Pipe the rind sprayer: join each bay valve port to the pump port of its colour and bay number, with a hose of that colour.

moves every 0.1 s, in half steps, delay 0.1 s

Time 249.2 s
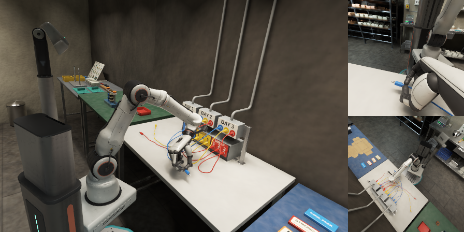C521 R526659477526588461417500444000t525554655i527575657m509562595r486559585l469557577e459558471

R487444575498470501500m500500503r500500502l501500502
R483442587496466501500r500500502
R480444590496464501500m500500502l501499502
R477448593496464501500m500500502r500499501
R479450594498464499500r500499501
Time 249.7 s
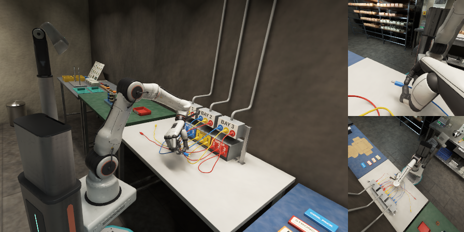C521 R522644499536587468438497422000t525554655i527575657m509562599r486558588l470556580e451557476

R480454596498462499500
R482454597496460501500m500500501
R484460597496462501500r499500501l500500501
R484462597498462499500
R486466598498460499500
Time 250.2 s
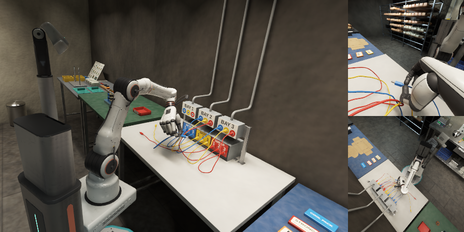C521 R517632526545587479469493405000t525554655i527575657m509562600r486557589l470556581e446559485

R487466600498460499500
R489470601498462499500
R491472604498462499500
R495476603498462499500
R497478605498460499500
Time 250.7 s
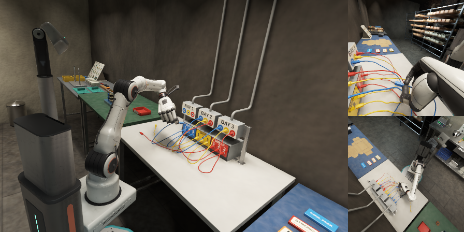C521 R515624555549587493503490401000t525554655i527575657m509562600r485558589l469556581e443565496

R498482606498460499500
R500486606498460499500
R504492607500460500500
R506496602500462500500
R508502588500464500500
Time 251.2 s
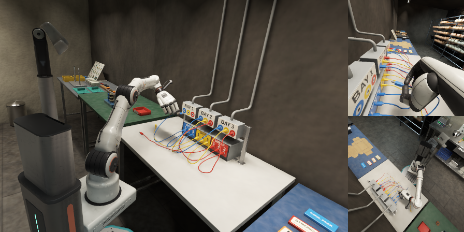C521 R515620584548588507538487408000t525554655i527575657m509562600r485558589l469556581e442576510

R510508567500466500500
R512512545502472499500
R510512524502480499500
R506508508
R504500501502496501500
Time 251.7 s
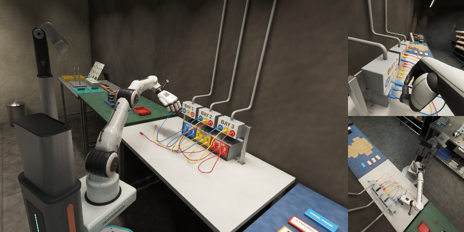C521 R516623599545588516558485420000t525554655i527575657m509562600r485558589l469556581e441578511

R502498499
hold
Rr500500499l501500499
Rm500500499
R503498497
R504498495r500501499
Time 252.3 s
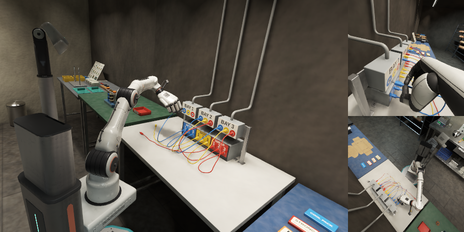C521 R517623599545588517559486420000t525554655i527575657m509562599r486557589l470556580e442577511

hold
Rl500501499
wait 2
R502500501l501500500
R503498503
R509498505
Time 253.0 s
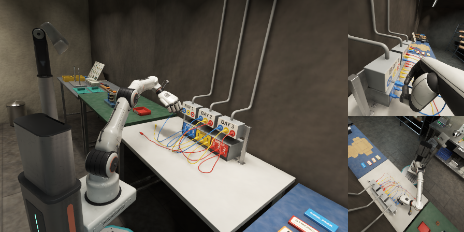C521 R517624600545588517559486420000t525554655i527575657m509562599r486558588l470557580e442578511

R511498505
R508498502
hold
R501498498
R501498498
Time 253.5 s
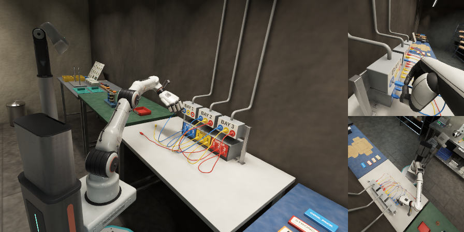C521 R519623601545588517558486420000t525554655i527575657m509562599r486558588l470557580e443579513

R502498499
R506496502
R510496507
R516496511
R519498514
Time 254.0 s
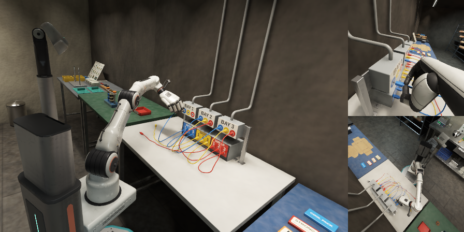C521 R520623602545588517559486420000t524554654i527575657m509562599r486558588l470557580e444582515

R521500514
R525498515i501495497
R521498512t501504498i501493497
Rt501504498
Ri502491497
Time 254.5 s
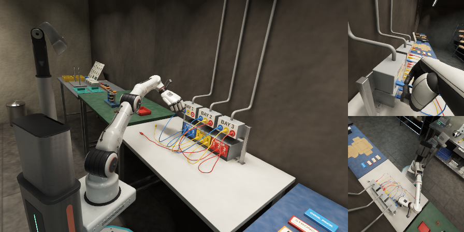C521 R522623604545588517558487420000t524556653i526578657m509562599r486558588l470557580e445587518

Rt501505498i502490496
Rm500500499
Ri502489495r500500499
R517498507i502490496r500500499
R512498501t501500499i501496497m500500503r500499502l500499502
R508498500t500494501i499504499m500499505r500498504l501499504
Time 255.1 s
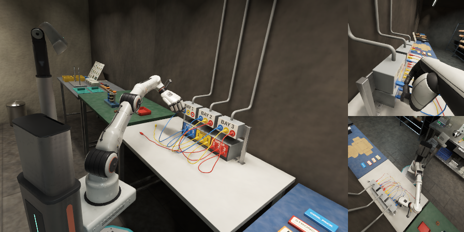C521 R522623604545588518558486420000t524556653i526578657m509562599r486558588l470556580e445586517

R505498497t500492501i499508499m499500506r500498504l501498504
R501492496500496500500t500492502i499508501r500500503l500500503
R496486493500490500500i499507502r500501502
R482480491499484502500t500499500i499502500r500501502
R464474494501476504500l501500500
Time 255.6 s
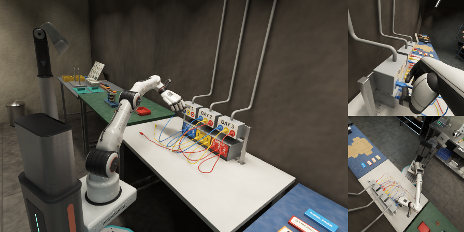C521 R521621604544588520564486424005t524548655i525586657m509562605r486557593l469556585e443579512

R451478498501470504500i500499500
R440488499501466504500
R433500501503464505500
R431510501503464505500
R434520498501464504500
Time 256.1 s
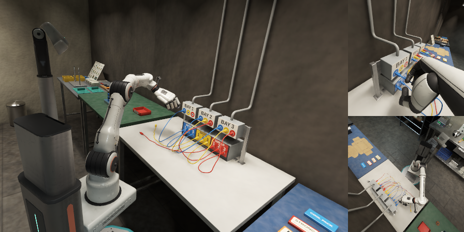C521 R504620605532589533585489448004t524548654i525586657m509562605r486557594l470555585e435563495

R435528494500464506500
R436534490500464506500
R439540487503466505500
R441546481503464505500
R443548473500464506500
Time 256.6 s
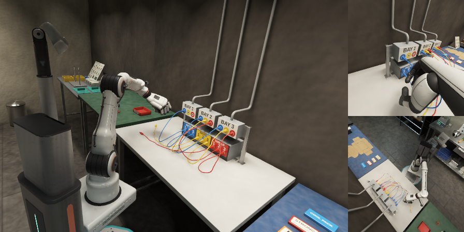C521 R485631604516589542597492479004t524548654i525586657m509562605r486557594l470555585e430555479

R445550467500464506500
R447554466500464506500
R449556462501464504500i500499500
R449556460501466504500i501499500
R451556461500466506500
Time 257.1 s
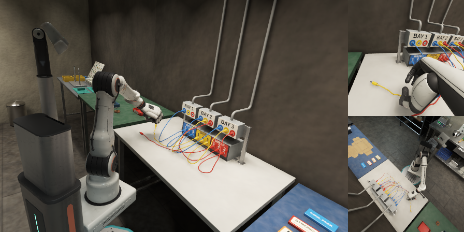C521 R469646595498589545599496512004t524548654i526585657m508561605r486557594l470555585e429550464

R454558464500464506500
R463556470501466504500
R471552479501470504500i499500499
R479544488501474504500
R487536494501480504500i499500500
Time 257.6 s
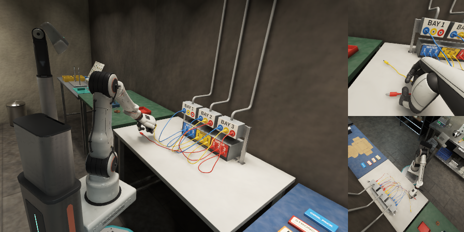C521 R458661589481588543591499541004t524548654i526585656m508561605r486557594l470555585e429550459

R494524498499488502500
R498510499
R500500500500498500500
hold
R502498499
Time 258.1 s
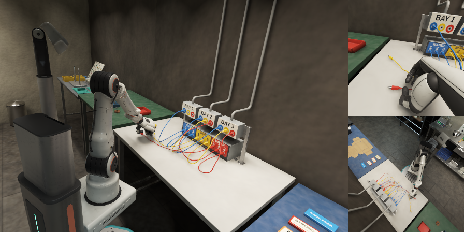C521 R457664589478588541588500547004t524548654i525585657m508561605r486557594l470555585e429550460

R499506502
R497520512
R493530517
R494530513i501500500
R496524505t500505500i501495500
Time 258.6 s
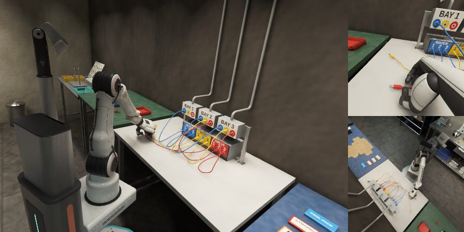C521 R456670592478589541588500547004t524548654i526586657m508562605r486557594l470555585e430551466

R498518499
R499512498i500495500
R499508498500498500500t500502500i500495500
Ri500495500
R501506498500500500500t499502501i500496500
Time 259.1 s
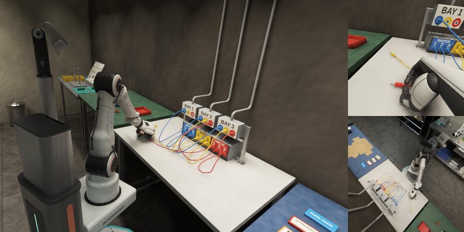C521 R455672592478588541588500547000t525553654i526578656m508561605r486557594l470555585e430551468

Rt499498501i500496500
Ri500496500
R500502500i500495500
R499490498
R501476498i501495499
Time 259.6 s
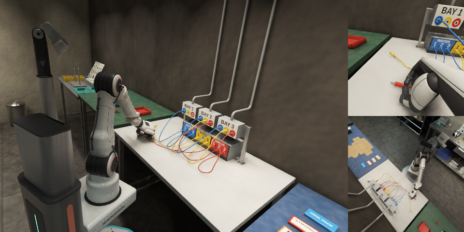C521 R456671592478588541588500547000t525551655i526575658m509561605r486557594l470555585e430551468

R504460499t500504499i501497498
R511454499t500506498i501496497m500501498r500500497l500500498
R518454497m500500496r500500496l500501497
R520464497r500500496l500500497
R511482499m500500497r500501497l501501497
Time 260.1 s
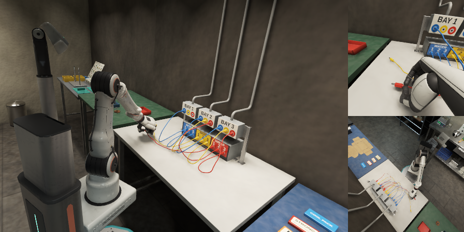C521 R459661592478588541588500547000t525553655i527574657m509562601r486557590l470556582e429550461

Rm500500497
Rr500501498
Rm500500499l500500499
R505492497500504500500
R514478494500512500500m500500501r500500501l500499501
